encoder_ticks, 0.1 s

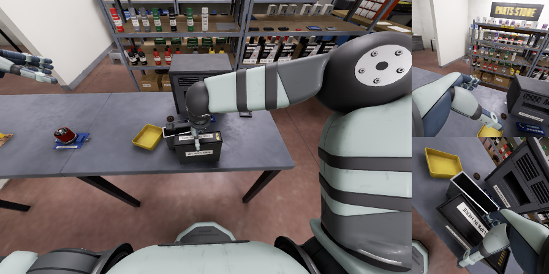R joints 137 2 62 103 56 -20 6, 442 21 149, -29 -2 -96, 95 7 -29, 81, tips 13 -10 103, 18 89 104, 3 90 105, -11 90 102. L joints 158 79 81 109 80 -7 2, 454 349 417, 51 -66 -55, -80 -60 -2, 81, tips 13 10 103, 18 -89 104, 3 -89 105, -11 -90 102. Torso joints 696. Base. Camera 129 0 572, 61 -2 -79, -4 -100 0
3601,2076,2750,3215,2690,1821,2115,81,13,-10,103,18,89,104,3,90,105,-11,90,102,3851,2951,2966,3287,2957,1966,2076,81,13,10,103,18,-89,104,3,-89,105,-11,-90,102,696,0,0,2048

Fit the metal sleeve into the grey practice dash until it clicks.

3587,2076,2747,3239,2682,1850,2135,81,13,-10,103,18,89,104,3,90,105,-11,90,102,3851,2952,2966,3287,2958,1966,2076,81,13,10,103,18,-89,104,3,-89,105,-11,-90,102,696,0,0,2048
